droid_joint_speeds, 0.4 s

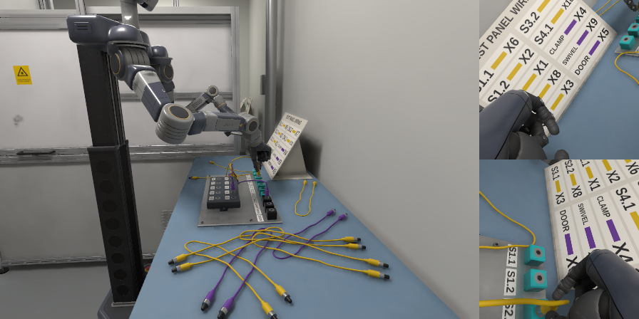R joints 43 54 -90 78 69 -47 -30, 528 -91 75, 6 -2 -100, 50 87 1, 6, tips 14 32 123, 16 62 125, 6 45 63, -10 43 56, -22 42 51. L joints 61 16 -35 113 37 -97 -36, 423 291 175, 0 0 -100, -91 42 0, 10, tips 17 -29 106, 17 -65 108, 7 -44 74, -10 -40 66, -21 -39 59. Torso joints 726. Base. Camera 395 -1159 405, 5 96 -26, 100 -5 -1

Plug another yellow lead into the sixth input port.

[0.18, 0.32, 0.13, 0.48, 0.11, -0.35, 0.35, 0.91, 0.001, -0.006, 0.002, -0.002, 0.003, 0.000, 0.000, -0.004, 0.013, 0.000, -0.002, 0.013, 0.000, -0.004, 0.012, 0.00, 0.00, 0.00, 0.00, 0.00, 0.00, 0.00, 0.90, 0.000, 0.000, 0.000, 0.000, 0.000, 0.000, 0.000, 0.000, 0.000, 0.000, 0.000, 0.000, 0.000, 0.000, 0.000, 0.000, 0.000, 0.000, 0.000]
